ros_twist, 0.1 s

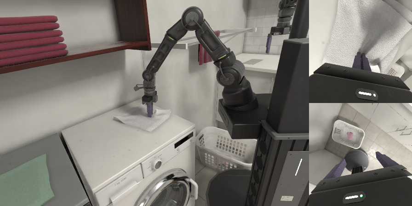R 434 -197 1144, 0 0 -100, 0 -100 0, 110. L 129 631 876, 4 10 -99, 95 -30 0, 5. Camera -745 458 1377, 89 14 -43, 11 -99 -10

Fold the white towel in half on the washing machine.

right_twist: {linear: {x: 0.000, y: 0.000, z: 0.000}, angular: {x: 0.00, y: 0.00, z: 0.00}}
right_gripper: {position: 0.110}
left_twist: {linear: {x: 0.014, y: 0.012, z: -0.002}, angular: {x: 0.00, y: 0.00, z: 0.00}}
left_gripper: {position: 0.000}
